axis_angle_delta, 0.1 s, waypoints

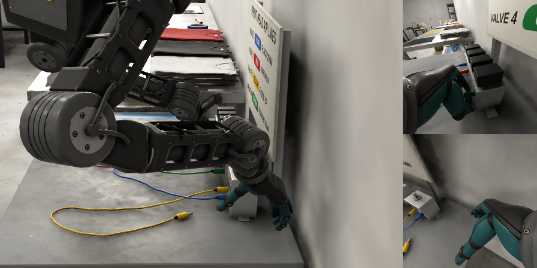R 241 -212 102, -3 53 -85, 90 -36 -26, 96, tips 15 -12 123, 21 106 124, 4 106 125, -13 107 122. L 528 271 32, 39 -21 -90, -48 -88 0, 0, tips 15 -35 106, 18 -57 108, 6 -45 63, -10 -43 55. Base. Camera -558 -1109 666, 57 76 -32, 80 -60 2

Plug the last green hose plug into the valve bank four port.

right position: 0.0 0.0 0.1; rotation: -0.99 -0.13 0.01 0.1
left position: 0.0 0.0 0.2; rotation: -0.03 -1.00 -0.08 0.6; gripper: 0.4; thumb: 0.0 0.3 0.0; index: 0.0 -0.3 0.0; middle: 0.0 0.0 0.0; ring: 0.0 0.1 0.1
base: 0.0 0.0 0.0
